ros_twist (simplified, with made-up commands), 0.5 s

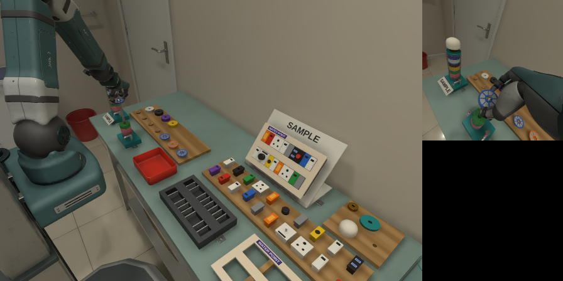R 425 356 218, -9 38 -92, 97 23 0, 28, tips 15 17 124, 15 76 125, 6 44 65. Base. Camera -14 -659 718, 58 58 -58, 70 -71 -1

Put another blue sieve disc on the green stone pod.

twist: {linear: {x: 0.000, y: 0.000, z: -0.169}, angular: {x: 0.00, y: 0.00, z: 0.00}}
gripper: {position: 0.013}
thumb: {thumb_x: 0.000, thumb_y: 0.000, thumb_z: 0.000}
index: {index_x: 0.000, index_y: 0.000, index_z: 0.000}
middle: {middle_x: 0.000, middle_y: 0.000, middle_z: 0.000}
cmd_vel: {linear: {x: 0.000, y: 0.000}, angular: {z: 0.000}}
